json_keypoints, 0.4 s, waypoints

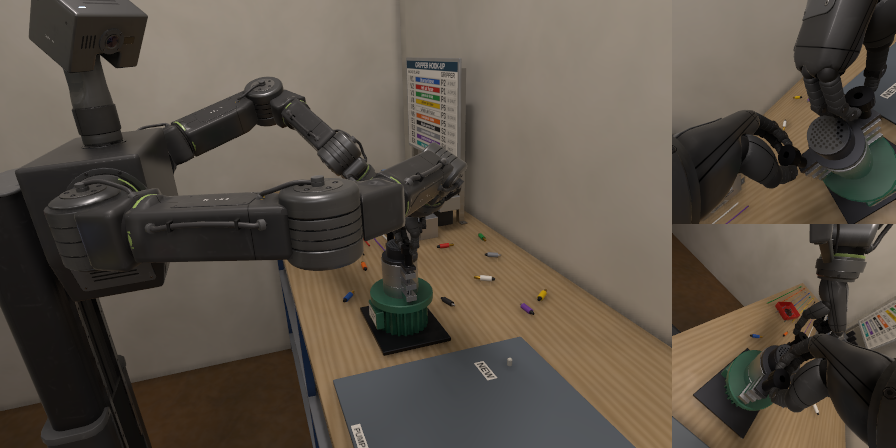R 563 -59 221, 0 -1 -100, -10 99 -1, 21, tips 12 24 104, 20 57 105, 5 58 104, -8 34 54, -18 33 48. L 562 51 220, -1 0 -100, -100 -1 1, 20, tips 10 -23 104, 20 -56 104, 5 -55 104, -8 -34 53, -18 -33 48. Base. Camera 285 -818 604, 17 91 -37, 97 -22 -9
{"right": {"points": [563.5, -58.1, 341.1, 565.2, -79.8, 221.3, 561.1, -39.1, 220.9], "thumb": [12.0, 23.8, 103.6], "index": [20.2, 56.9, 104.7], "middle": [5.2, 57.7, 104.0], "ring": [-7.9, 33.6, 53.6], "little": [-17.7, 32.8, 48.3]}, "left": {"points": [563.5, 51.4, 339.9, 542.4, 51.3, 220.1, 582.2, 51.6, 219.8], "thumb": [10.0, -23.2, 103.9], "index": [19.7, -56.2, 104.5], "middle": [5.4, -54.9, 103.7], "ring": [-8.0, -33.9, 53.4], "little": [-17.7, -32.6, 48.3]}, "base": [0.0, 0.0, 0.000]}

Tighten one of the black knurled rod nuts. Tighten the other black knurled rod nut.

{"right": {"points": [562.5, -58.2, 342.1, 553.0, -67.1, 222.1, 572.4, -50.0, 222.1], "thumb": [15.4, 40.8, 97.4], "index": [18.4, 49.1, 102.7], "middle": [4.9, 51.3, 101.8], "ring": [-7.9, 33.5, 50.8], "little": [-17.2, 32.8, 45.1]}, "left": {"points": [563.3, 50.5, 341.1, 555.9, 60.7, 221.2, 570.0, 41.1, 221.1], "thumb": [15.0, -46.2, 95.9], "index": [18.5, -46.3, 101.5], "middle": [4.4, -46.9, 100.7], "ring": [-8.0, -33.9, 50.7], "little": [-17.1, -32.6, 45.1]}, "base": [0.1, 0.1, 0.000]}
